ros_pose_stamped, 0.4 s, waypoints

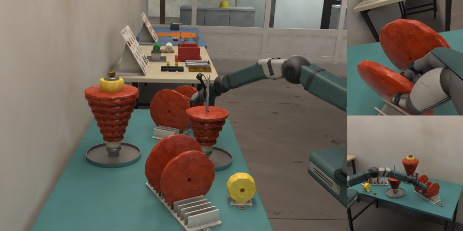R 758 479 116, 15 78 -61, 91 -35 -22, 9, tips 17 35 124, 24 59 125, 5 59 125. Base. Camera -987 856 665, 93 -18 -31, -18 -98 2
pose: {position: {x: 0.7580, y: 0.4785, z: 0.1165}, orientation: {x: -0.764, y: -0.468, z: -0.297, w: 0.329}}
gripper: {position: 0.0088}
thumb: {thumb_x: 0.0165, thumb_y: 0.0351, thumb_z: 0.1237}
index: {index_x: 0.0244, index_y: 0.0586, index_z: 0.1249}
middle: {middle_x: 0.0047, middle_y: 0.0592, middle_z: 0.1246}
base: {forward: 0.0000, left: 0.0000, turn_left: 0.000}

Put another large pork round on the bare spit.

pose: {position: {x: 0.7496, y: 0.4822, z: 0.2676}, orientation: {x: -0.764, y: -0.462, z: -0.301, w: 0.335}}
gripper: {position: 0.0000}
thumb: {thumb_x: 0.0195, thumb_y: 0.0641, thumb_z: 0.1107}
index: {index_x: 0.0194, index_y: 0.0386, index_z: 0.1160}
middle: {middle_x: 0.0049, middle_y: 0.0493, middle_z: 0.1201}
